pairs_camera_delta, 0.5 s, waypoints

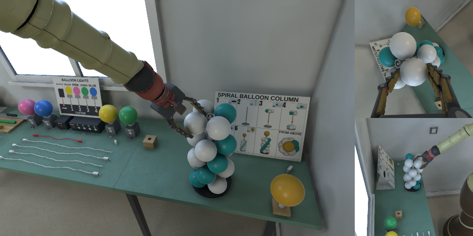R 57 14 737, 57 43 70, -58 82 -4, 78. Camera 822, -10 -79 -60

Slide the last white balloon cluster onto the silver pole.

position x=+4 y=+30 z=+23 grip=-7
